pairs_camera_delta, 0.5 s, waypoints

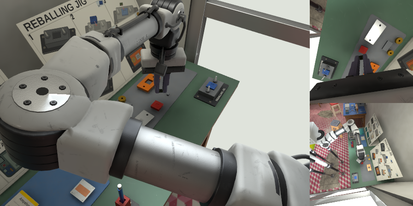R 17 -44 676, -3 69 72, -99 7 -11, 12. Base. Camera 546, 3 -69 -72

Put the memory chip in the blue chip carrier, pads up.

position x=+150 y=-49 z=+58 rotation rx=-1.2 ry=+22.2 rz=+23.1 grip=-1
